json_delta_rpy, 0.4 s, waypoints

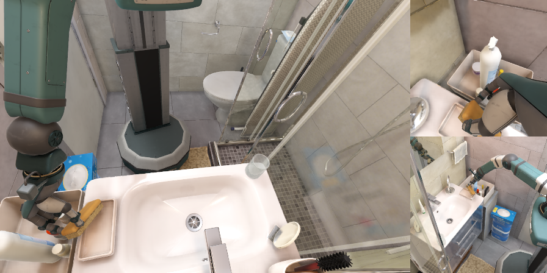R 668 -385 930, 58 32 -75, -16 -86 -49, 23, tips 17 18 125, 17 69 126, 6 45 63. Camera 854 -205 1459, -46 37 -81, 45 88 15

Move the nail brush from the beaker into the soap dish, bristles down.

{"arm": {"position": {"x": 22.6, "y": 8.2, "z": -20.0}, "rotation": {"roll": 0.2, "pitch": 0.2, "yaw": 1.3}, "grip": 0.08, "thumb": {"thumb_x": 3.4, "thumb_y": 28.3, "thumb_z": -7.2}, "index": {"index_x": 1.7, "index_y": -27.4, "index_z": -10.0}, "middle": {"middle_x": 0.0, "middle_y": 0.0, "middle_z": -0.1}}}
